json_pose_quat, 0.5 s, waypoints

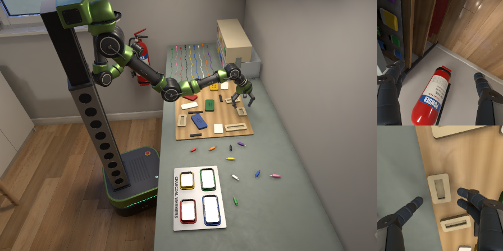R 708 -364 927, 0 0 -100, -92 38 0, 64, tips 0 -41 145, 12 40 147, -12 40 147. L 282 427 865, 33 34 -88, -94 6 -33, 126, tips 0 75 145, 12 -74 147, -12 -74 147. Base. Camera 21 -1331 1813, 25 70 -67, 92 -38 -6
{"right": {"position": [0.708, -0.364, 0.927], "rotation": [0.002, -0.556, 0.831, 0.001], "gripper": 0.064, "thumb": [0.000, -0.041, 0.145], "index": [0.012, 0.040, 0.147], "middle": [-0.012, 0.040, 0.147]}, "left": {"position": [0.282, 0.427, 0.865], "rotation": [0.247, -0.685, 0.685, 0.004], "gripper": 0.126, "thumb": [0.000, 0.075, 0.145], "index": [0.012, -0.074, 0.147], "middle": [-0.012, -0.074, 0.147]}, "base": [0.000, 0.000, 0.000]}

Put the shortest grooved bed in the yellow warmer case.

{"right": {"position": [0.707, -0.366, 0.905], "gripper": 0.045, "thumb": [0.000, -0.026, 0.143], "index": [0.012, 0.029, 0.146], "middle": [-0.012, 0.029, 0.146]}}
